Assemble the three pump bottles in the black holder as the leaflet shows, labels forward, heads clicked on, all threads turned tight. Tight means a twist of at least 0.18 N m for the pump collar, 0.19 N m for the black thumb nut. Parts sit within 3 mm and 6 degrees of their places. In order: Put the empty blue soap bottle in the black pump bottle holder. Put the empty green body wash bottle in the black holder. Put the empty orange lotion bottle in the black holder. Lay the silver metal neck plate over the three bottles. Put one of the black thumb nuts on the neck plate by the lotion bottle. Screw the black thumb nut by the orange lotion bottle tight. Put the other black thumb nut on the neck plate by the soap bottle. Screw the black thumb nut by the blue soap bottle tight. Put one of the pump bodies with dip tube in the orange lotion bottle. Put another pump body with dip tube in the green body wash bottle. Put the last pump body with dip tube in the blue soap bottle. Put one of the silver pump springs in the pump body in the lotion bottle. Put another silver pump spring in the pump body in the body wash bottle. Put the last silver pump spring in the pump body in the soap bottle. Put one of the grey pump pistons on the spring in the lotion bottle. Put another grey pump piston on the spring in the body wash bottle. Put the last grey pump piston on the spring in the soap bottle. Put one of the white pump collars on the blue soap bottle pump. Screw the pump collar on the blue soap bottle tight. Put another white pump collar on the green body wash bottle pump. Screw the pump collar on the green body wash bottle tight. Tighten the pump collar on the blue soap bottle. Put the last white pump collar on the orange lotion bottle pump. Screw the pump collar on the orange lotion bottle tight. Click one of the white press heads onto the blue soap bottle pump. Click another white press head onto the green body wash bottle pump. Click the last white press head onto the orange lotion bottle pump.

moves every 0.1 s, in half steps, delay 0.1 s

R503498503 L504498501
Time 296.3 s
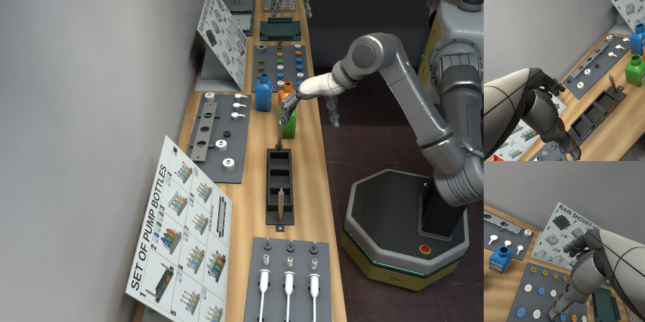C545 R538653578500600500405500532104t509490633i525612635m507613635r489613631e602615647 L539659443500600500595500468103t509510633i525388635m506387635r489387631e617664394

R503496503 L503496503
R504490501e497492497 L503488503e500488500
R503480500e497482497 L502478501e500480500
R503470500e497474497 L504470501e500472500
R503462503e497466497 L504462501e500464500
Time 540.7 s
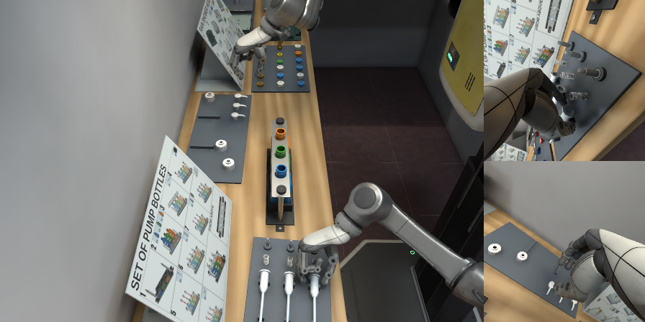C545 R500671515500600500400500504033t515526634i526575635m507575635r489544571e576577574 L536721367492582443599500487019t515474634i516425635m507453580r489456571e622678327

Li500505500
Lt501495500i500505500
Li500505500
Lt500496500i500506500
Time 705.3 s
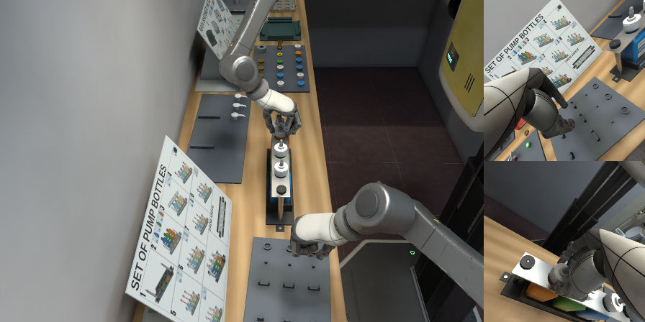C545 R522690470500600501597500475029t515527634i526573636m507572635r488547560e536588525 L531688365500600500595500470012t515469634i516429636m507453580r489456571e602619285

R502500504499604502500t500516496
R502500504497604500500t500516496
R502500504497602500500t500516496
R502500504497602503500t500516496
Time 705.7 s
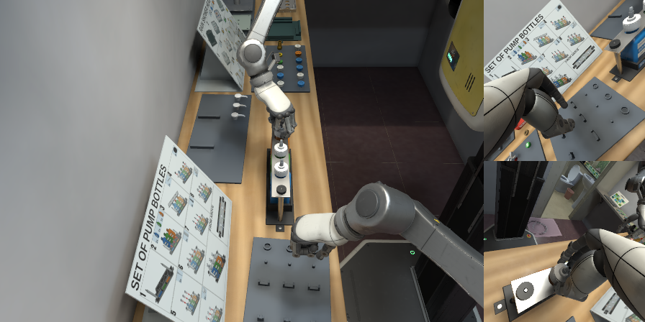C545 R521690470501600501544501410029t515527634i526573636m507572635r488547560e547587547 L531688365500600500595500470012t515469634i516429636m507453580r489456571e602619285

R503500503497604503500t500516496
R505500504499604502500t500516496
R505500504499604502500t500516496
R504500501499604502500t500516496
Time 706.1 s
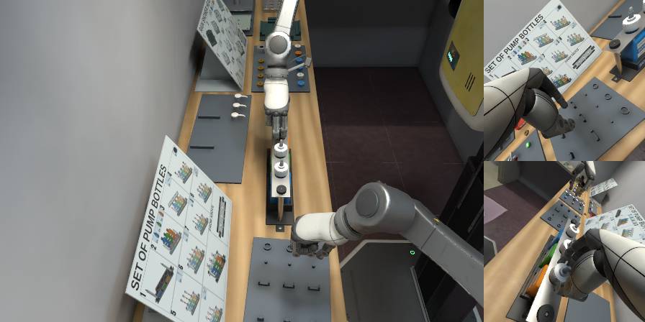C545 R521690470501600500469501405029t515527634i526573636m507572635r488547560e552580552 L531688366500600500595500470012t515469634i516429636m507453580r489456571e602619285

R503500500499602502500t500516496e487498484
R503500503500602503500t500516496e496544502
R506500505503604503500t500516496e497580503
R508502506504604501500t500516496e478578476
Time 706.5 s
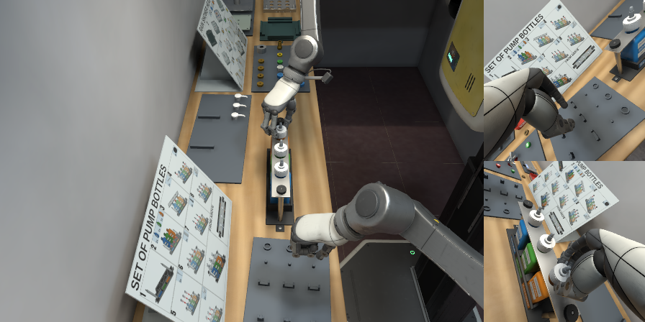C545 R521690470501600499411500454029t515527634i526573636m507572635r488547560e551587552 L531688365500600500595500470012t515469634i516429636m507453580r489456571e602619285

R507502504503602500500t500516496e465560449
R506500500503602500500t500516496e458550433
R504500498504602501500t500516496i498491498
R506502500504596501500t500516496e466550429
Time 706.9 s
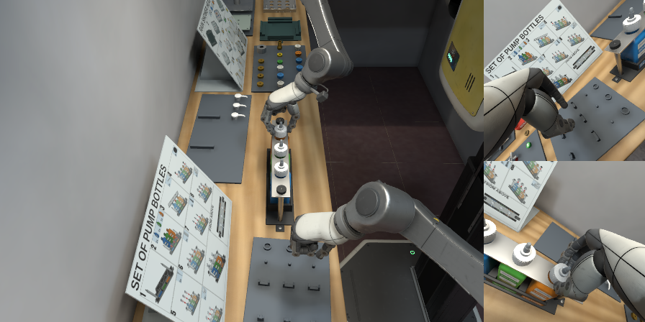C545 R522690471501600498402501520029t515527634i526573636m507572635r488547560e545596544 L531688365500600500595500470012t515469634i516429636m507453580r489456571e602619285

R506500500504560501500t500516496m500494498
Rt500516496
R504500501503504500500t500516496
Rt500516496
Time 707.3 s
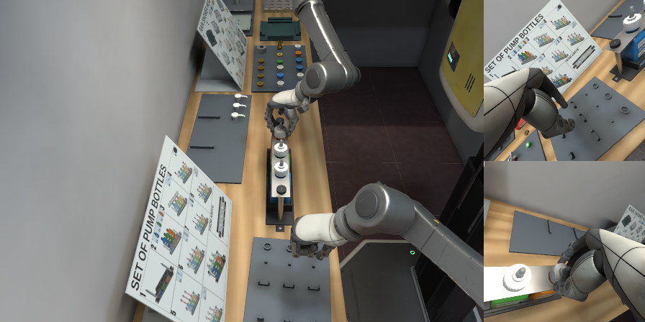C545 R522691470500600500421500561029t515527634i525573636m507572635r488547560e541603535 L531689365500600500595500470012t515469634i516429636m507453580r489456571e602619285

Rt500516496
R503500503t500512497i499493498m500495498
R503500503500496500500t500504499i500498499m500498499
R503500503500494500500t500499500i500501500m500501500
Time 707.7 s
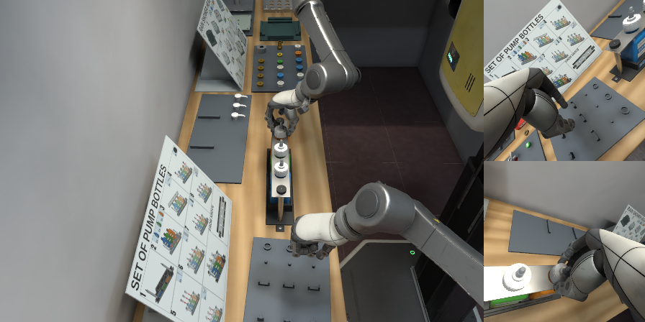C545 R522691471500600500421500561029t515527634i526573636m507572635r488547560e541603535 L531688365500600500595500470012t515469634i516429636m507453580r489456571e602619285

R503500503500490500500
R502498501498480499500t500499500i500501500m500501500
R500498500498446499500i500501500m500501500e514472533
R500498500497410500500t500497500i500503500m500503500
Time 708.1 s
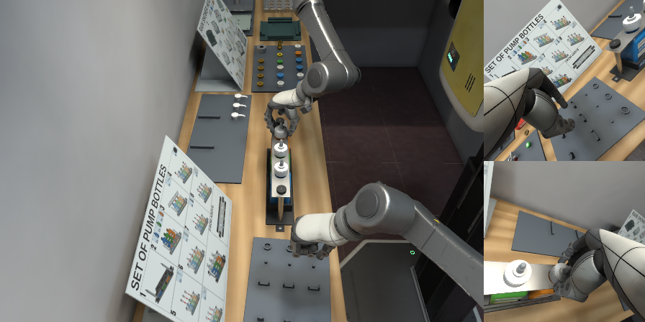C545 R522691470501600500416500554032t514526634i526575636m507573635r488547560e541602536 L531688365500600500595500470012t515469634i516429636m507453580r489456571e602619285

R502498504497394500500t499493500i500507500m500508500r500498503e538448569
R503498505497390500500r501497507
R502498504497390500500t499497500i500504500r501497507e542446559
R500496503497390500500r500499507
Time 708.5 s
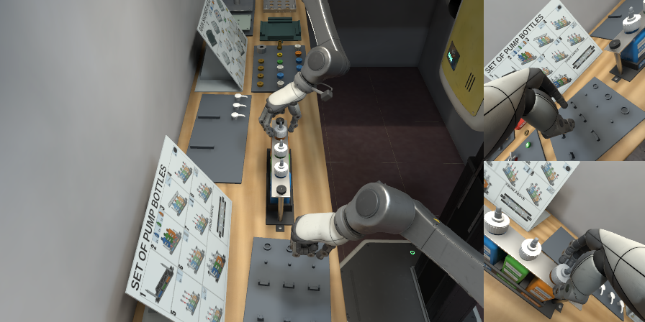C545 R522691470501600501401501483044t514520634i526581636m507580635r489545563e548592549 L531688365500600500595500470012t515469634i516429636m507453580r489456571e602619285

R502496501497390500500
R502496501496390499500i500499500r500500503
R502498504497392497500
R500498506497392497500
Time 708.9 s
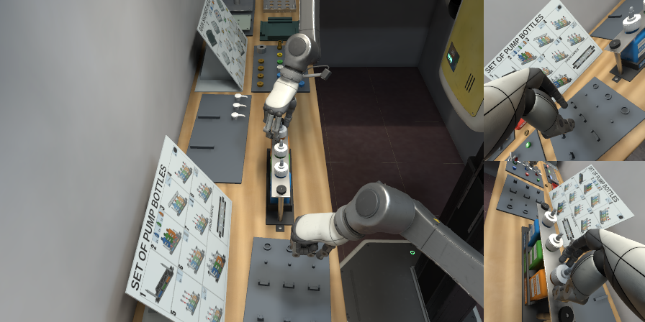C545 R522691470499600501455500411046t514520634i526582636m507581635r489544570e553582554 L531688365500600500595500470012t515469634i516429636m507453580r489456571e602619285

R499498502498392499500e465498455
R500498500500392497500
R500496500500392497500
R500496500501390498500
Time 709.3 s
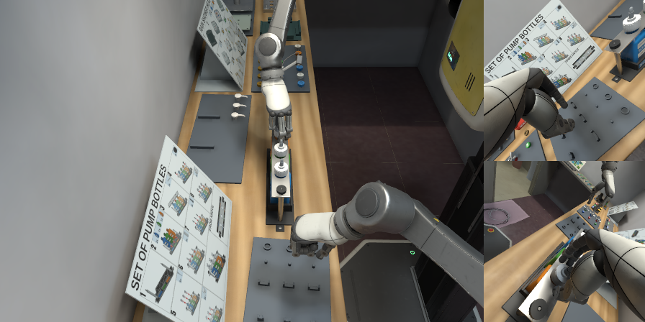C545 R522691470499600500534500406046t514520634i526581636m507581635r489544571e545582543 L531688366500600500595500470012t515469634i516429636m507453580r489456571e602619285

R501498498501390498500
R501498498501392498500e457520408
R503498500501392498500e464522412
R503498500503390500500
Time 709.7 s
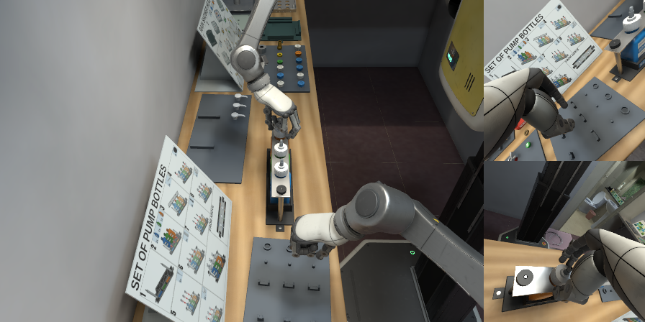C545 R522691470500600499592500461046t514520634i526581636m507581635r489544571e536585525 L531689365500600500595500470012t515469634i516429636m507453580r489456571e602619284

R503498500503390500500
R501496498503392500500
R503498500503392500500
R502498501502392501500
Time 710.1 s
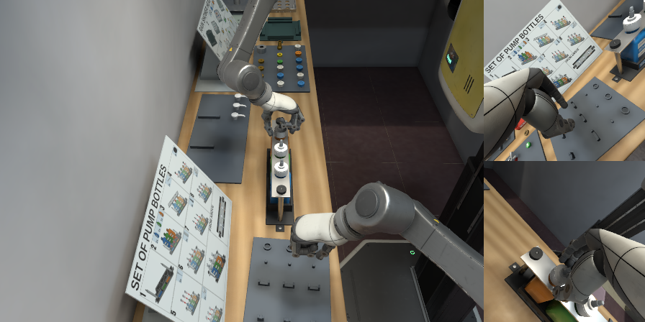C545 R522691470500600499595500532046t514520634i526581636m507582635r489544571e532583511 L531688365500600500595500470012t515469634i516429636m507453580r489456571e602619284

R503498503502392501500e495464422
R503498503502390501500
R503498500502390501500e501474459
R503498500502390501500
